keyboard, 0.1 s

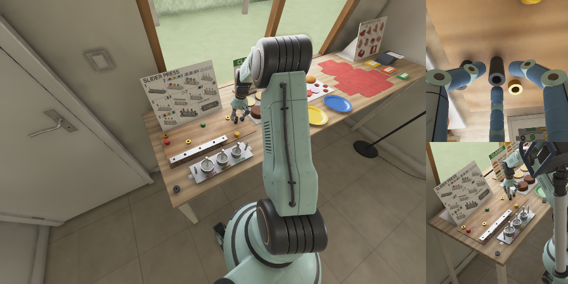R 143 611 615, 0 100 -1, -98 0 17, 34, tips 0 -25 147, 22 13 147, -21 12 146. Base. Head -30 55. Camera 670, 0 82 58, 100 0 0

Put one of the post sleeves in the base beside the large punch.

> f1
